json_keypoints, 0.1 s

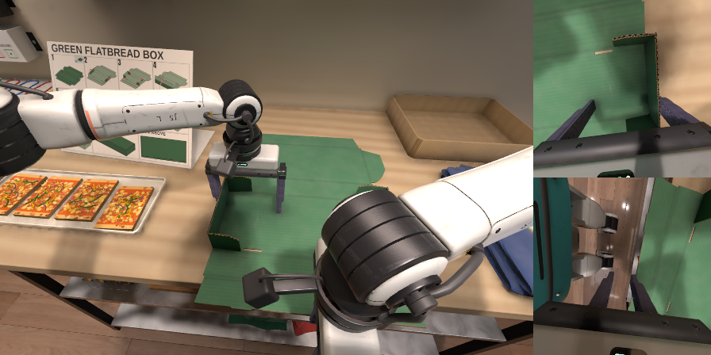R 235 -63 49, -1 0 -100, 100 -1 -1, 38. L 496 78 14, 1 -1 -100, 1 100 -1, 127. Base. Head 5 45. Camera 149 7 456, 71 6 -71, 9 -100 0
{"right": {"points": [236.3, -62.4, 168.8, 205.3, -62.3, 49.2, 263.7, -62.8, 48.4]}, "left": {"points": [494.5, 79.8, 134.1, 496.5, 151.7, 13.3, 495.5, 5.0, 15.0]}, "base": [0.0, 0.0, 0.000], "head": [0.088, 0.786]}

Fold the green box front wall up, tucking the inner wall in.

{"right": {"points": [257.9, -62.2, 197.8, 227.4, -61.2, 77.9, 287.4, -61.9, 77.7]}, "left": {"points": [493.3, 76.3, 124.6, 494.3, 153.0, 6.4, 493.1, 5.5, 2.9]}, "base": [0.0, -0.1, 0.000]}
